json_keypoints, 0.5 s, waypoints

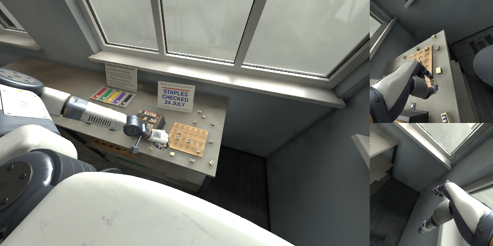R 346 -471 305, 0 0 -100, 100 0 0, 96, tips 15 -12 123, 21 106 124, 4 106 125, -13 107 122, -28 104 102. L 352 252 50, 0 0 -100, -42 91 0, 8, tips 15 -31 125, 15 -64 125, 7 -44 67, -10 -40 60, -22 -40 54. Base. Head 22 53. Camera 119 28 676, 56 23 -80, 38 -93 0
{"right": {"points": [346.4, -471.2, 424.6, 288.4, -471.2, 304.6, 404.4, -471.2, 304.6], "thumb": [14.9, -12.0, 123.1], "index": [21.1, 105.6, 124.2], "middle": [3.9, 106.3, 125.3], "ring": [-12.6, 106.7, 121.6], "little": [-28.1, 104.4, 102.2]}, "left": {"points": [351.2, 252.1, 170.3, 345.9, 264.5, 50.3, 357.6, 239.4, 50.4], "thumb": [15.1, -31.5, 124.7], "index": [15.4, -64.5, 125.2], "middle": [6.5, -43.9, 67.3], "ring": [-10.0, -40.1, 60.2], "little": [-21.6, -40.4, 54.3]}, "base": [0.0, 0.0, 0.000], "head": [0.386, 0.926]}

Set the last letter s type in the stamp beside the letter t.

{"right": {"points": [346.3, -471.4, 424.4, 288.3, -471.3, 304.4, 404.3, -471.3, 304.4]}, "left": {"points": [384.8, 275.7, 196.1, 384.2, 286.4, 76.1, 385.0, 266.4, 76.0], "thumb": [15.9, -37.9, 123.3], "index": [16.3, -58.5, 123.6], "middle": [6.5, -44.6, 66.4], "ring": [-10.0, -41.5, 58.9], "little": [-21.2, -40.4, 54.2]}}
